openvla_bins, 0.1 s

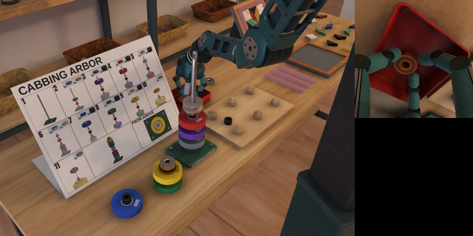R 39 -77 1188, -4 75 66, 75 46 -48, 37, tips 0 -31 153, 15 9 148, -27 16 153. Base. Camera 694, 0 -79 -61

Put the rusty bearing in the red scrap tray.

128 121 123 128 128 128 71 128 128 128 131 130 129 128 128 128 128 128 128
